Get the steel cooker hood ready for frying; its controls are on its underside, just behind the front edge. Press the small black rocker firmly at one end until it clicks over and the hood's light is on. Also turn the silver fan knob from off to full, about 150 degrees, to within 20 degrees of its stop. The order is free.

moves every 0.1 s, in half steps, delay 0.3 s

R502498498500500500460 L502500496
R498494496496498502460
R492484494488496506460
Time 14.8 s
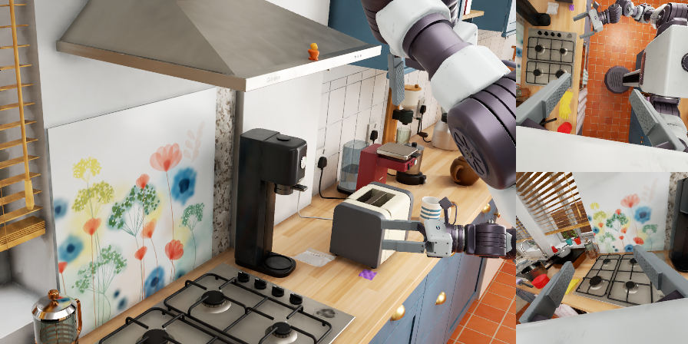C521 R581651557402507518519503598104e705680539 L569554466524590536573508432104e567538392

R486476492478494510460
R480470492470490514460
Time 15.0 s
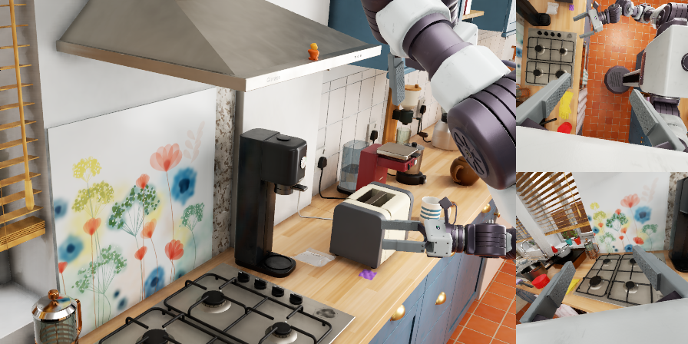C521 R581651557402507518519504598098e705680539 L569554466524590536573507432104e567538392

R478466494468488514460
R480464494466490514460
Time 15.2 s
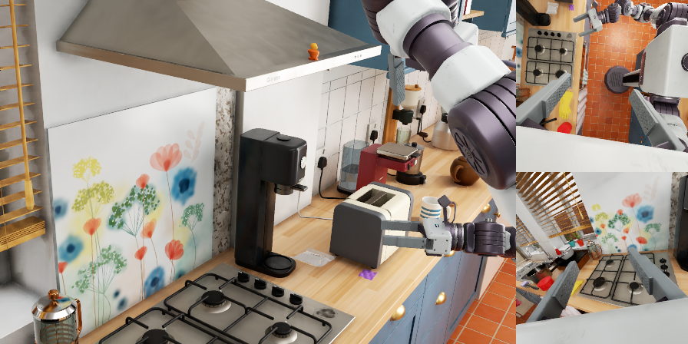C521 R580649557401505516517510598081e704680540 L569554466524590536573507432104e567538392

R482464492466490514460
R482464492466488514460
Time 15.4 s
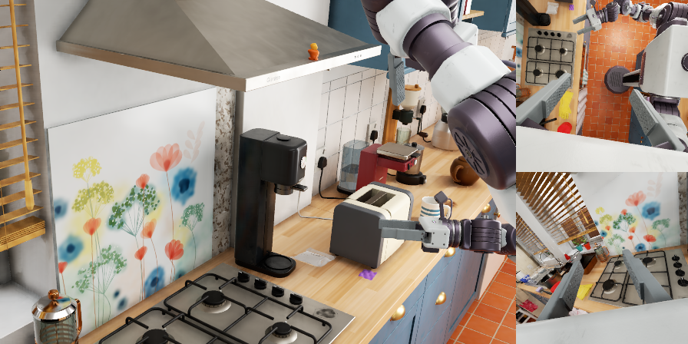C521 R577646556401502512512522597063e702679542 L569554466524590536573507432104e567538392

R482462492466488514460
R482464492466490512500
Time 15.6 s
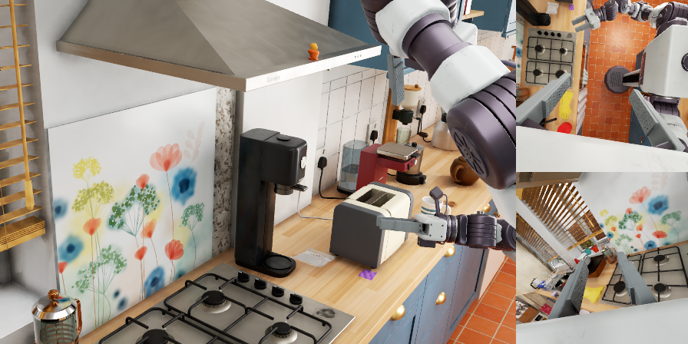C521 R575643556400499508507535593045e699678545 L569554466524590536573507432104e567538392

R482464492466490512500
R482462494466488514500
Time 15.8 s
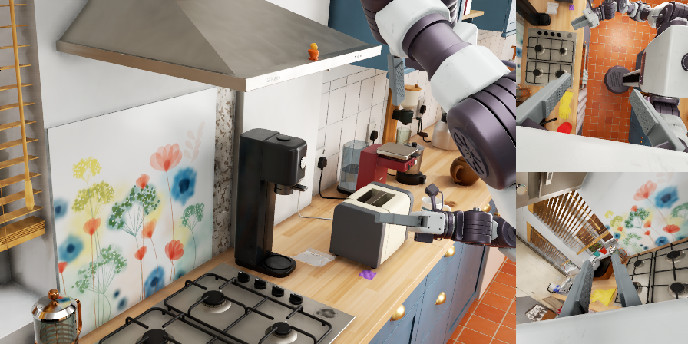C521 R572638555400494503500550587022e695678546 L569554466524590536573507432104e567538392

R482464494466488514500
R482464494466488514500
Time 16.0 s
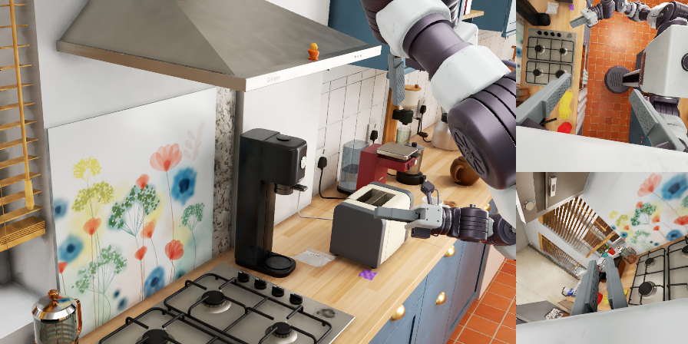C521 R571635554400491501496558582009e694678547 L569554466524590536573507432104e567538392

R482462494466488514500
R482462494466488514500
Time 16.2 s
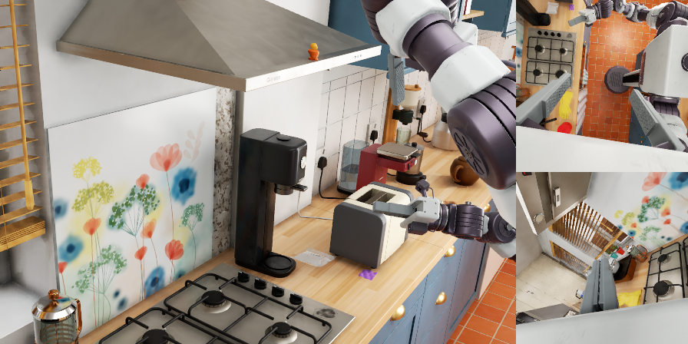C521 R568631554401485498488570571000e689679548 L569554466524590536573507432104e567538392

R482464496466490512500
R484464496466490512500
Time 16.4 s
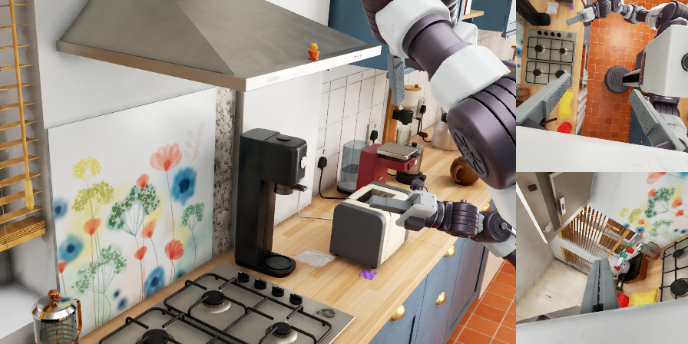C521 R566627554402480496481577561000e685679547 L569554466524590536573507432104e567538392

R484464496466488514500
R484462496466488514500
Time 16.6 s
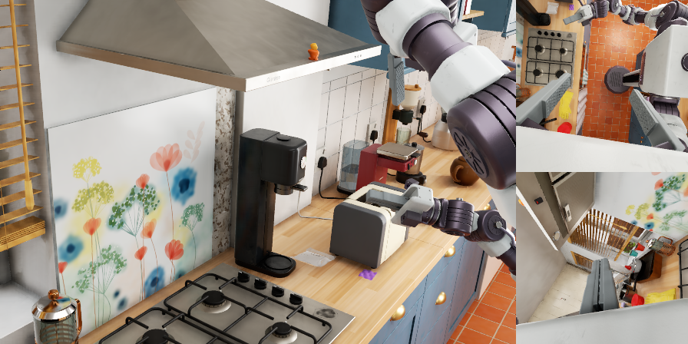C521 R564624553403476495477582552000e683680547 L569554466524590536573507432104e567538392

R484462496466488514500 L502498498
R484464496466488512500
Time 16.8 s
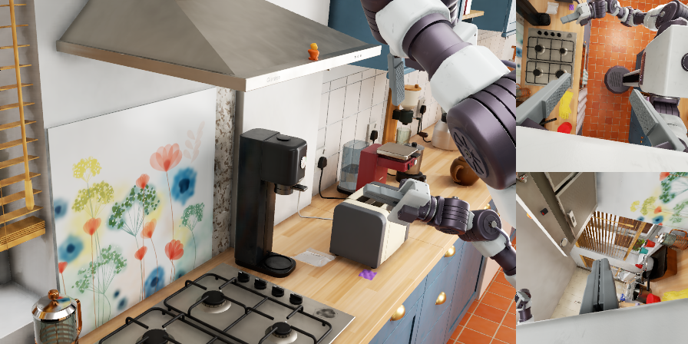C521 R562620553405470494470588537000e677681546 L569554466524590536573507432104e567538392

R484464498468488512500
R484462500466488514500
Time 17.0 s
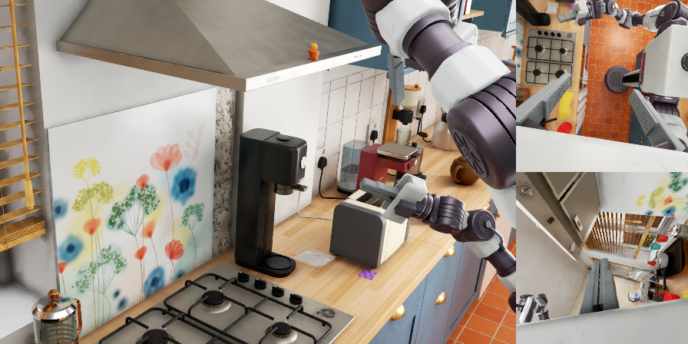C521 R560617553406466494465590527000e674682545 L569554466524590536573507432104e567538392

R484464498466488514500
R484464498466488514500
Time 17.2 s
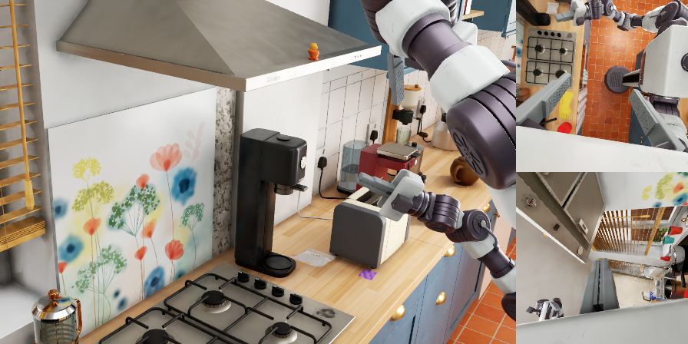C521 R558612553409460495459591511000e668683543 L569554466524590536573507432104e567538392

R484466500468488512500
R486464500466488512500
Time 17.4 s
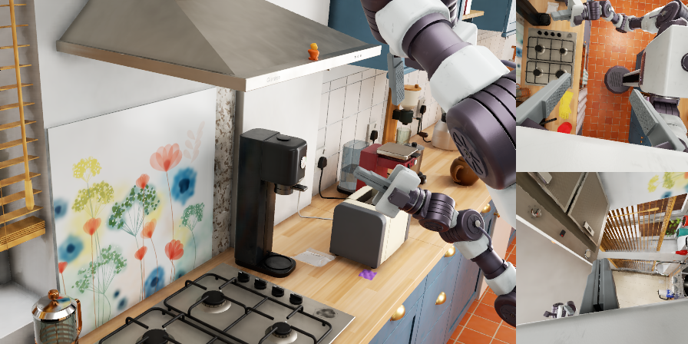C521 R556609553410456496456590500000e665683542 L569554466524590536573507432104e567538392

R486464500466488512500
R486464500466488514500
